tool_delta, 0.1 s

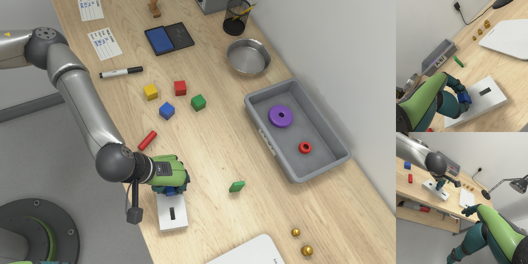R -213 578 9, 0 100 0, 98 0 18, 96, tips 15 -12 123, 24 105 124, 6 106 125, -10 40 66, -21 39 60. L 4 756 218, 1 100 -2, -97 1 -24, 15, tips 15 -30 124, 24 -59 126, 6 -61 125, -10 -43 56, -22 -42 51. Camera 814, 9 89 45, 100 -10 0

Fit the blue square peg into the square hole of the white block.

R500500500t500500500i500500500m499500500r500500501l501500500 L500500502500500500486t501494498i499504499m500503499r500500500l500500500
